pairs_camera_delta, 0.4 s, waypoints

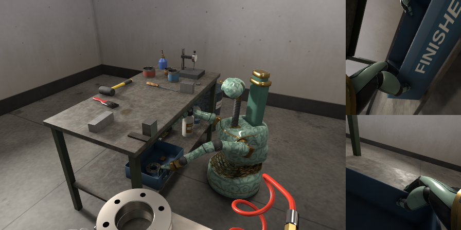R -179 234 1736, -33 94 4, -85 -31 42, 0, tips 12 32 104, 18 43 106, 2 43 105. L -67 392 1445, -30 92 26, 84 39 -38, 0, tips 13 -32 104, 18 -43 105, 4 -44 105. Camera 1352, 0 -88 -48

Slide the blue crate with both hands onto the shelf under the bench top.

R: position x=-24 y=-21 z=+36 rotation rx=+0.0 ry=-0.6 rz=-0.3 thumb thumb_x=+7 thumb_y=+36 thumb_z=-23 index index_x=-3 index_y=-25 index_z=-15 middle middle_x=+1 middle_y=-10 middle_z=-5 | L: position x=-20 y=-21 z=+36 rotation rx=-0.3 ry=-0.9 rz=-0.2 grip=+1 thumb thumb_x=+3 thumb_y=-33 thumb_z=-20 index index_x=-3 index_y=+24 index_z=-16 middle middle_x=+1 middle_y=+15 middle_z=-10
